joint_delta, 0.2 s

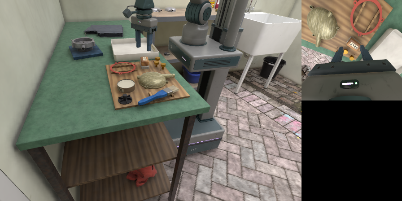R joints -23 15 5 124 -2 41 -5, 410 182 938, 1 0 -100, 57 -82 0, 54. Torso joints 495. Base. Camera 578 917 1195, -22 -77 -60, -97 26 3

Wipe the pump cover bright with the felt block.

R535513533518482470336500 B500500500
